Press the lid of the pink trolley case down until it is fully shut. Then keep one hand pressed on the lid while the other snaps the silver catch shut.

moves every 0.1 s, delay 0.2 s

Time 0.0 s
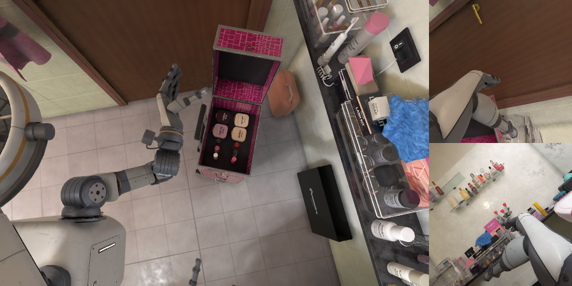C578 R499687199550490586578461451096t515488623i521606624m504606625r487607622l472604602e398717144 L484649326566489574570472434096t515512623i521394624m504394625r487393622l472396602e453713273

hold
R500502500 L500502500
R500506500e500506500 L500506500e500506500
R500512500e500513500 L500512500e501512500
R500517500e501519500 L500517500e502518501
R500522500e500521500 L500522500e499522500
R500526500e499521501 L500526500e495525498
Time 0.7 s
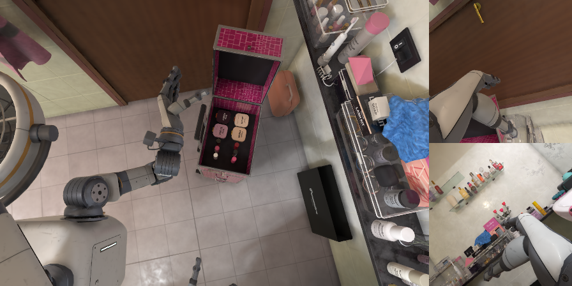C578 R499691199550490586578461451096t515488623i521606624m504606625r487607622l472604602e397720144 L484653326566489574570472434096t515512623i521394624m504394625r487393622l472396602e452716273

R500526500e499521501 L500526500e495524498
R500522500e500521500 L500522500e499522499
R500520500e500521500 L500520500e501520500
R500521500e500521500 L500521500e501521500
R500520500e500521500 L500521500e500521500
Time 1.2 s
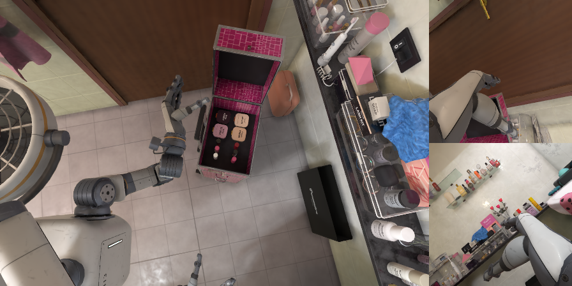C578 R499704199550490586578461451096t515488623i521606624m504606625r487607622l472604602e397731144 L484666326566489574570473434096t515512623i521394624m504394625r487393622l472396602e451728272

R500520500e500520500 L500520500e500520500
R500520500e500520499 L500519500e501520500
R500520500e500520499 L500519500e501519500
R500519500e500520500 L500520500e501520500
R500520500e500521500 L500521500e500521500
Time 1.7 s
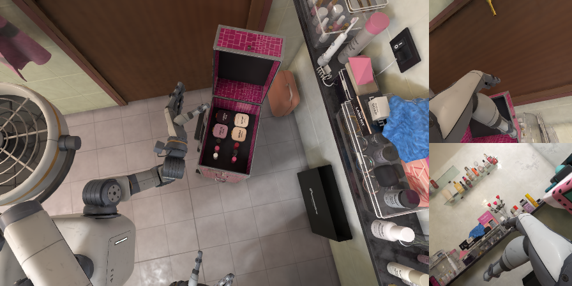C578 R499715199550490586578461451096t515488623i521606624m504606625r487607622l472604602e397743144 L484677326566489574570473434096t515512623i521394624m504394625r487393622l472396602e451740272

R500520500e500521500 L500521500e500520500
R500521500e500521500 L500521500e500521500
R500521500e500521500 L500520500e501520501
R500519500e501521499 L500518500e503519501
R500515500e502521499 L500515500e506517502
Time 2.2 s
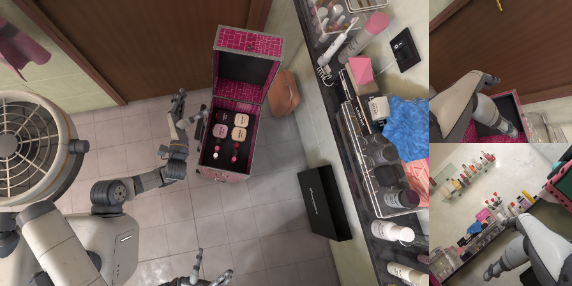C578 R498726199550490586578461451096t515488623i521606624m504606625r487607622l472604602e397754144 L484688326566489574570472434096t515512623i521394624m504394625r487393622l472396602e451751272

R500509500e502515499 L500509500e505511502
hold
hold
hold
hold
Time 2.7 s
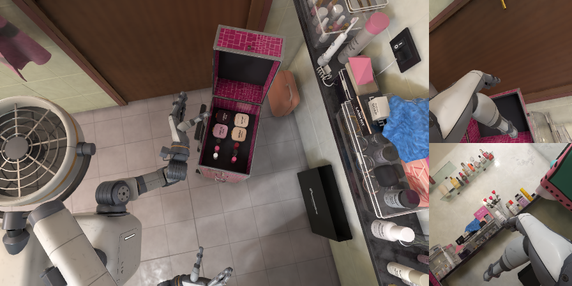C578 R499732199550490586578461451096t515488623i521606624m504606625r487607622l472604602e398763143 L484693326566489574570473434096t515512623i521394624m504394625r487393622l472396602e453758273

L500501500t501500500i500499500
Lt520488503i501493497m500496500r500499500
Lt550458495i502483492m500486497r499491497l499498499
Lt557429477i504469479m500466488r498484494l495492495
Lt531414458i504471478m500467485r496471483l491486489
Lt492425457m501473483l491486487
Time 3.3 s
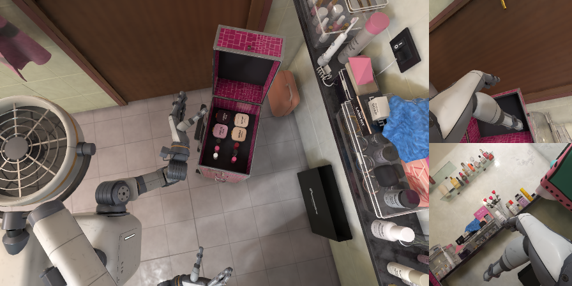C578 R499732199550490586578461451096t515488623i521606624m504606625r487607622l472604602e398762144 L484694326566489574570472434094t540497625i522388622m504388625r487390621l472395602e453758273

Lt479455472i502491491r498486489
Lt484481487i501497497m500493492r499495495l497495494
Lt494495496i500507504m500499499r499499499l498496495
Lt501501501i498529511m500522513r501511507l499500500
Lt505504503i497548505m500549516r502534513l503519510
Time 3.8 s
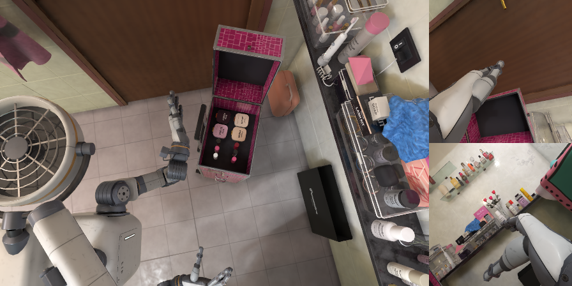C578 R499732199550490586578461451096t515488623i521606624m504606625r487607622l472604602e398762144 L484694326566489574570472434029t560399575i526361603m505348605r483360603l462380590e453758273

Lt505506505i498543497m500559504r503550505l506539509
Lt504505504m500539495r502542496l506542501
Lr502526491l503529492
Li500504497m500506496
Li500503497l501505496
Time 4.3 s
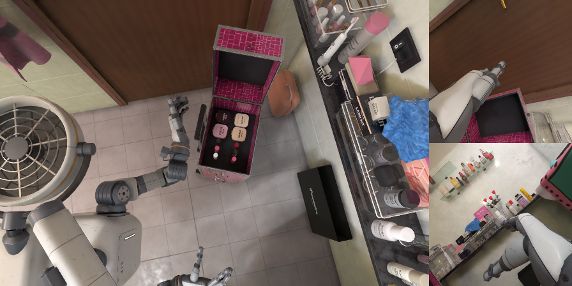C578 R499732199550490586578461451096t515488623i521606624m504606625r487607622l472604602e398762144 L484694326566489574570472434000t563403579i523415608m504410615r486411611l467418598e452758273

Rt501500500i500501500
Rt520512503i501507497m500504500r500501500
Rt550542495i502517492m500514497r499509497l499502499
Rt557571477i504531479m500534488r498516493l495508495
Rt532587458i504529478m500533485r496529483l491514489
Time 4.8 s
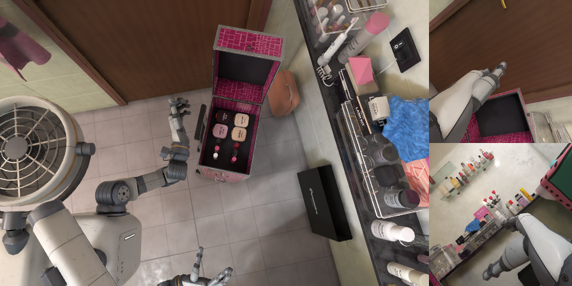C578 R499732199550490586578461451096t521491624i521607624m504607625r487607622l472604602e398762144 L484694326566489574570472434000t565404580i523420605m505416611r487422606l469431591e452758273

Rt492575457m501526483l491514487
Ri502509491m501514488r497518485
Rt484518490m500508492l497504495
Rt493503501i501500500m500492507r499502498
Rt494493510i502489509m500446524r502469519l500491507
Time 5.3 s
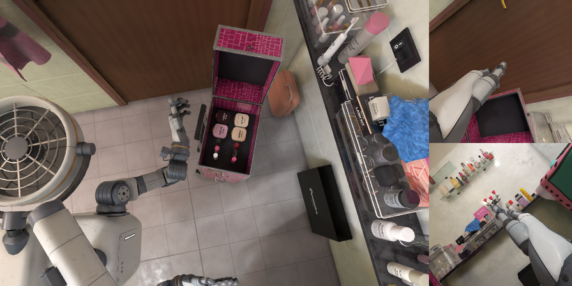C578 R499732199550490586578461451031t564597578i526638603m505650606r483639603l462619591e398762144 L484694326566489574570472434000t565404580i523420605m505416611r487422606l469431591e452758273

Rt488485515i502479515m501400501r505416513l506452515
Rt480481514i503480512m501406451r507401469l515423489
Rt480486508i501485507m499449442r506435442l515435457
Ri501494502l514473453
Rt496497501i500499499
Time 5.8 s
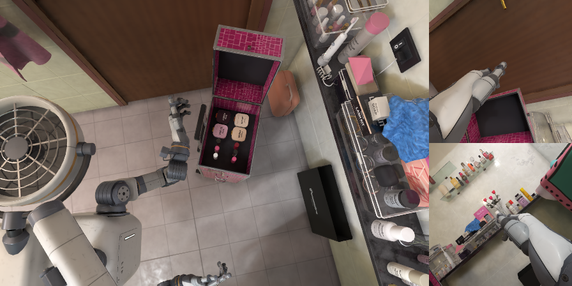C578 R499732199550490586578461451000t545587592i528616619m505549603r488556609l465564604e398762144 L484694326566489574570472434000t565404580i523420605m505416611r487422606l469431591e452758273

Rt499498499i500502498m500501494l500500494
R500500502t500499500r500501495l500501496 L501500502500500501500
R502501511498499498500t500499499i501503498 L503499512500502504500
R505502522495498496500t500499500i501504497r500500498 L506498525499505507500
R508503533492497494500i501504497r500500499l500500499 L509497539499508511500e498491525
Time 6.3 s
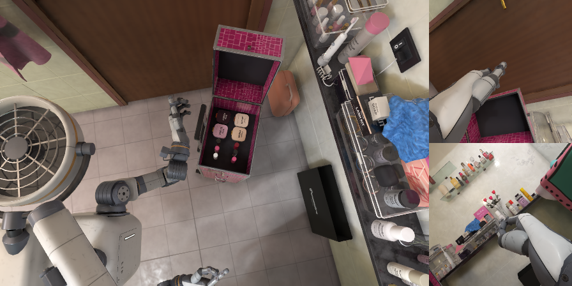C578 R499732199550490586578461451000t533579595i528606624m505540565r491537561l478537557e398763144 L484694326566489574570473434000t565404580i523420605m505416611r487422606l469431591e453758273

R510504541490496492500i500504497 L510496548499511514500e495487533
R511504545489495492500 L509496553499512515500e494484534
R512503545489495493500 L509495554499512514500e493482534
R512503544489495493500 L508495554500512513500e491480533
R512503543489495493500 L507495553500512512500e490479532
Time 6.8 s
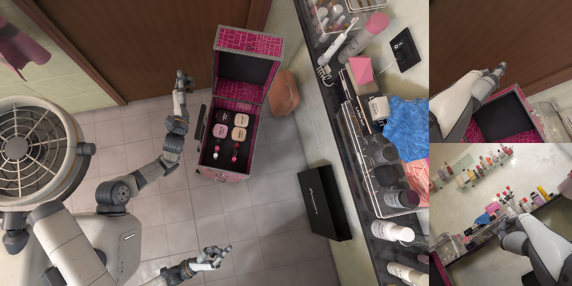C578 R503734217543498590575446462000t533578595i528606624m505541564r491538558l478537554e410767150 L489693347578505563563485424000t565404580i523420605m505416611r487422606l469431591e451752286

R511502543489496494500 L506496552501513511500e488478530
R511501543489496494500 L506497550501513510500e487477528
R511500542489495494500 L505498548502513509500e486476526
R510500539489495495500 L506500545503513508500
R509499539489496496500 L506502542503513507500
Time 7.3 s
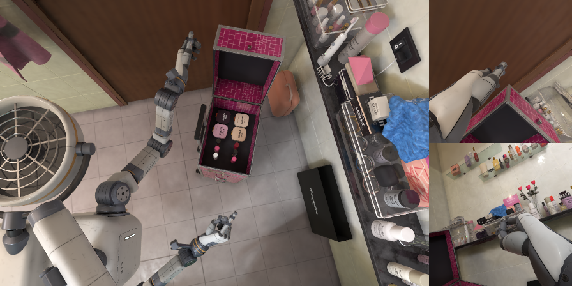C578 R508735242536511593570431481000t533578595i528606624m505541564r491538558l478537554e430769158 L494692375588522543544497410000t565404580i523420605m505416611r487422606l469431591e446740303

R508499538489496496500 L506504539503512506500
R507498537490495496500 L506507535504512505500
R507497538490494496500 L507510532506513505500
R505496537490495497500 L508514527506514504500
R504495533490495497500e537474510 L507516522506512503500
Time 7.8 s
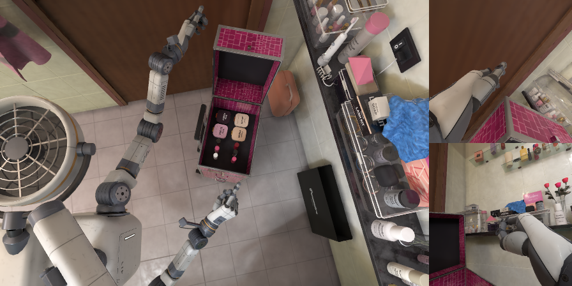C578 R513736263529527592564423502000t533578595i528606624m505541564r491538558l478537554e450763165 L497693395593531522521507402000t565404580i523420605m505416611r487422606l469431591e439726314

R502495526492496498500e533474505 L505515515506509502500
R502496517495497499500e523480504 L504512509505506502500
R501498508e511490502 L502507505503503501500
R500499502499500500500e503497500
hold
